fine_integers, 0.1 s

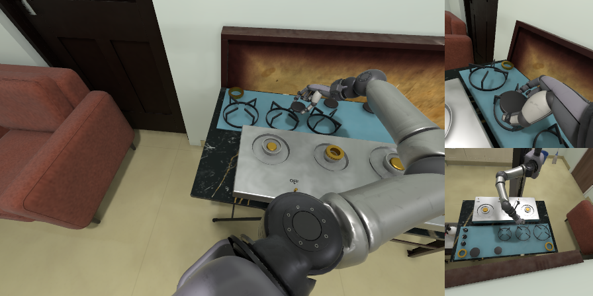R 301 -576 860, 24 46 -86, 89 -45 1, 31, tips 12 10 104, 12 68 105, 5 38 53, -8 36 47. Base. Head -40 55. Camera 105 -49 1294, 44 -37 -82, -64 -77 0
30092,-57645,86009,-23710,-14695,-6626,3060,1219,951,10442,1235,6768,10543,531,3773,5265,-834,3565,4658,0,0,0,-6983,9601

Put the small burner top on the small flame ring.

23827,-56232,86179,-21989,-16564,-6141,1533,1344,3133,10051,1454,4655,10147,530,3724,5331,-831,3522,4692,-8,-7,0,-6960,9602
